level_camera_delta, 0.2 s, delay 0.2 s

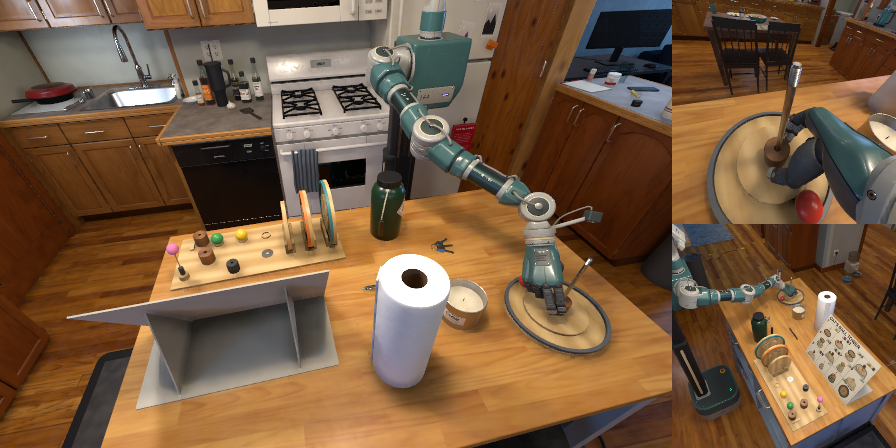R 496 615 438, 40 89 -23, -47 -1 -88, 48, tips 15 11 124, 23 75 125, 7 74 126, -10 43 57, -22 41 51. Base. Camera 667, -2 64 77, 100 4 0

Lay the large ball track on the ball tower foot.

R481442512512488506505t500501500i501505500m500506499r500497508l502498508 B500500500
